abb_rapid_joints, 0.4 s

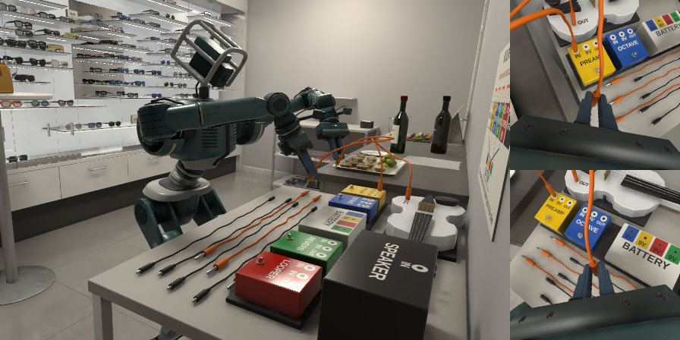R joints 102 38 -87 93 -83 67 4, 553 -79 968, 33 42 -84, 79 -61 1, 12. L joints 130 57 -118 115 -84 59 30, 494 203 966, 48 -25 -84, -46 -89 0, 13. Torso joints 263. Base. Camera 1044 -934 1179, -61 76 -22, 77 64 4
T_ROB_R: MoveAbsJ [101.8,37.5,-87.5,92.6,-82.6,66.7,3.9], vmax, fine, tool0;
T_ROB_R: g_MoveTo 12.2;
T_ROB_L: MoveAbsJ [129.8,57.1,-118.0,115.1,-84.0,58.6,29.8], vmax, fine, tool0;
T_ROB_L: g_MoveTo 12.6;
Set_torso [262.8];
Set_base [0.0,0.0,0.0];

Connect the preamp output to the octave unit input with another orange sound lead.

T_ROB_R: MoveAbsJ [98.0,28.9,-89.1,91.1,-99.8,49.9,22.1], vmax, fine, tool0;
T_ROB_R: g_MoveTo 0.1;
T_ROB_L: MoveAbsJ [124.7,51.2,-120.3,113.9,-109.1,45.3,54.7], vmax, fine, tool0;
T_ROB_L: g_MoveTo 0.2;
